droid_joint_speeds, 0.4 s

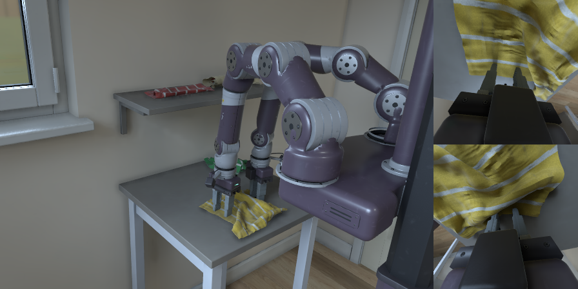R joints -19 57 20 94 -3 8 -55, 411 -68 797, 0 -1 -100, 98 -21 0, 31. L joints -16 51 32 87 -3 9 -64, 415 91 799, 1 1 -100, -99 -12 -1, 38. Torso joints 775. Base. Camera -332 803 1407, 70 -63 -35, -66 -75 5

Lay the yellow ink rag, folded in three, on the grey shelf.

[0.00, 0.03, 0.00, -0.03, 0.00, -0.01, 0.00, 0.68, 0.00, 0.03, 0.00, -0.02, 0.01, 0.00, 0.02, 0.60, 0.000, 0.000, 0.000, 0.000]
